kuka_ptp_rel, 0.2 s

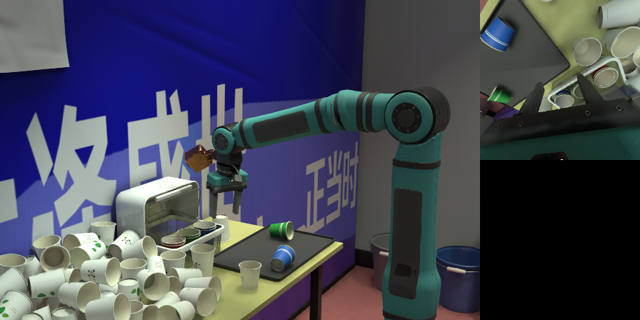R joints 13 -5 112 -3 64 21, 608 -138 894, 13 -7 -99, 54 84 1, 65. Camera -174 1451 1462, 41 -88 -23, -91 -42 0

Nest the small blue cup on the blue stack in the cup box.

PTP_REL {A1 3.73, A2 -1.81, A3 2.02, A4 0.50, A5 2.74, A6 10.04}
